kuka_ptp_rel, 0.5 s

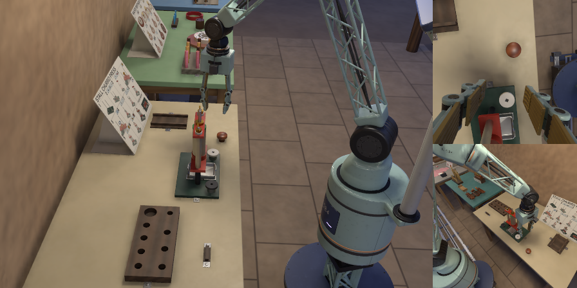R joints 43 22 115 1 43 75, 496 -434 223, 1 2 -100, -87 49 0, 70. Torso joints 26. Base. Camera 932 1166 1185, -22 -79 -57, -97 24 4

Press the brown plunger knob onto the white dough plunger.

PTP_REL {A1 5.18, A2 6.39, A3 2.95, A4 -0.30, A5 -9.10, A6 -4.46}
